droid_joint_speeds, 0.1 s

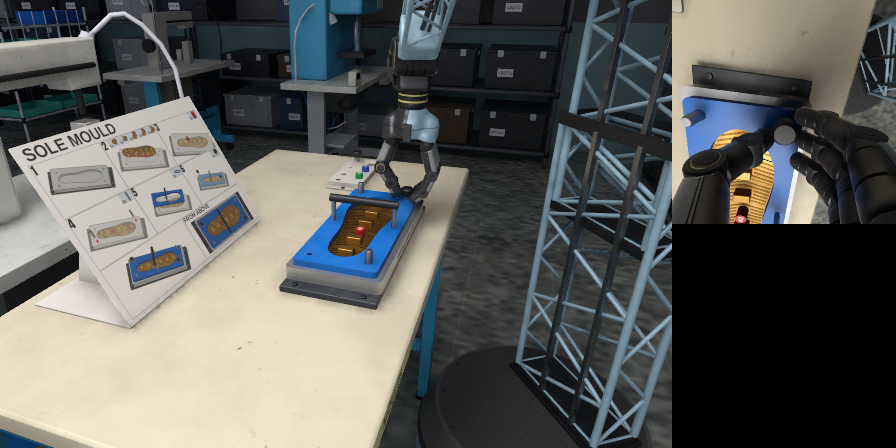R joints -37 104 -37 124 -42 -59 -79, 366 -106 75, 0 0 -100, -87 50 0, 22, tips 0 -23 177, 30 21 178, 0 22 179, -30 19 178. Torso joints 977. Camera 773 834 454, -23 -88 -42, -97 26 0

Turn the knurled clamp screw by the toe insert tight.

[0.00, 0.00, 0.00, 0.00, 0.00, 0.00, 0.00, 0.86, 0.000, 0.000, 0.000, 0.000, -0.016, 0.000, 0.000, 0.000, 0.000, 0.000, -0.019, 0.000, 0.000]
